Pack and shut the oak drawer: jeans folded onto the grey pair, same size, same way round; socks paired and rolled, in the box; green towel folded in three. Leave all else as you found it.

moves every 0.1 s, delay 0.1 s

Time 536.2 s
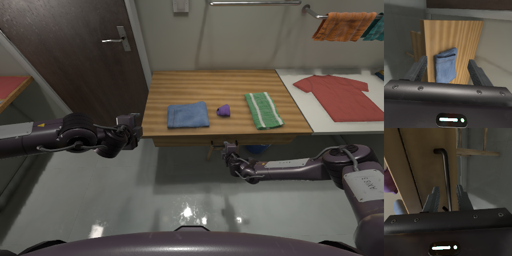C552 R547688366498557582501582443028e594587288 L447621348500564576501424564080e377546270 E500552

R500506509500500500495
R500505507
R500504506
hold
R500500500
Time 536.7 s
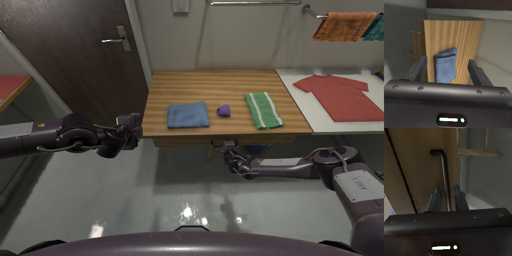C552 R547690370498557582501582443023e591589288 L447621348500564576501424564080e377546270 E500552

R501500500500500500478
hold
hold
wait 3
R500500494
R500500488
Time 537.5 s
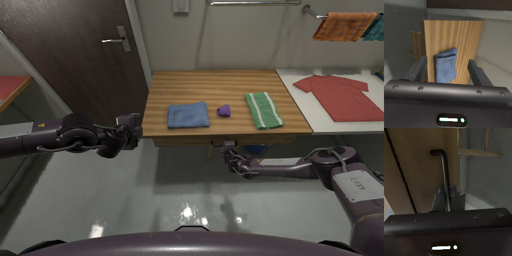C552 R547690370498557582501582443010e591589288 L447621348500564576501424564080e377546270 E500552

R500500482
R500500475
R500500468
R500500466
R500500467
